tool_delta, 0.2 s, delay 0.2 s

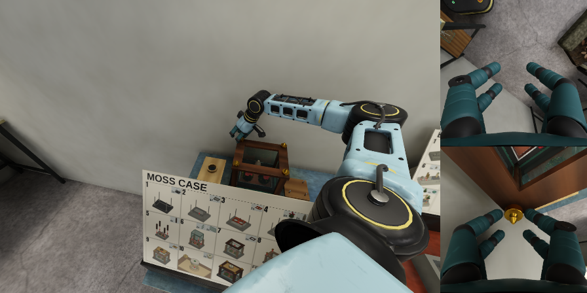R 89 491 578, -23 93 28, -72 4 -70, 30, tips 18 -23 131, 19 23 131, -19 23 131, -19 -22 131. L -551 401 -22, 0 100 0, -84 0 -55, 36, tips 19 26 131, 19 -26 131, -19 -26 131, -19 26 131. Base. Head -39 44. Camera 698, 0 70 72, 100 0 0

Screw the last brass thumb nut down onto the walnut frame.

R503509499471500431501t500500501i500500500m500500500r500500500 L499500500500500500499t500500500i500500500m500500500r500500500 B500500500
